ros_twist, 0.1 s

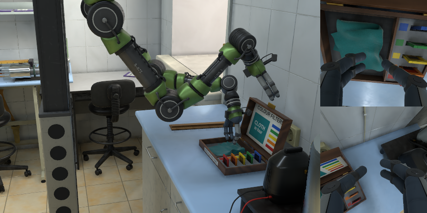R 670 -325 350, 46 -39 -80, -34 -91 24, 25, tips 0 -22 145, 12 20 147, -12 20 147. L 621 -117 86, 0 1 -100, 5 -100 -2, 30, tips 0 24 146, 12 -23 146, -12 -23 147. Base. Camera -21 -1499 759, 21 92 -33, 98 -22 1

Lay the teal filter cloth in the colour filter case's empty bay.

right_twist: {linear: {x: 0.000, y: 0.000, z: 0.000}, angular: {x: 0.00, y: 0.00, z: 0.00}}
right_gripper: {position: 0.024}
right_thumb: {thumb_x: 0.000, thumb_y: 0.000, thumb_z: 0.000}
right_index: {index_x: 0.000, index_y: 0.000, index_z: 0.000}
right_middle: {middle_x: 0.000, middle_y: 0.000, middle_z: 0.000}
left_twist: {linear: {x: 0.000, y: -0.007, z: -0.131}, angular: {x: 0.00, y: 0.00, z: 0.00}}
left_gripper: {position: 0.030}
left_thumb: {thumb_x: 0.000, thumb_y: 0.000, thumb_z: 0.000}
left_index: {index_x: 0.000, index_y: 0.000, index_z: 0.000}
left_middle: {middle_x: 0.000, middle_y: 0.000, middle_z: 0.000}
cmd_vel: {linear: {x: 0.000, y: 0.000}, angular: {z: 0.00}}
